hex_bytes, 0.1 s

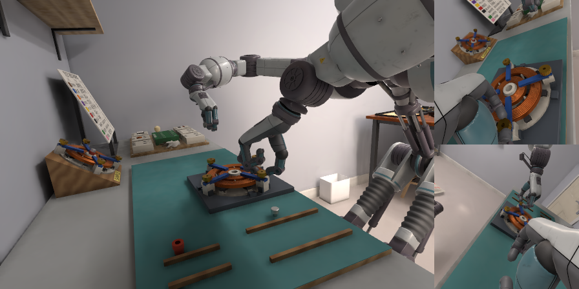R -44 189 982, 1 100 0, 33 -1 -94, 17, tips 24 32 133, 25 84 135, 9 54 92. L 95 243 593, 1 100 -1, 87 -1 -49, 9, tips 24 -38 133, 26 -78 136, 9 -55 79. Base. Camera 313, -2 25 97, 100 9 0

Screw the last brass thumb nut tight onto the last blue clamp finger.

800800800800800800DBE8008008008008008008008008008037F77F98047FF904FFF800800800800800800800800800800800800
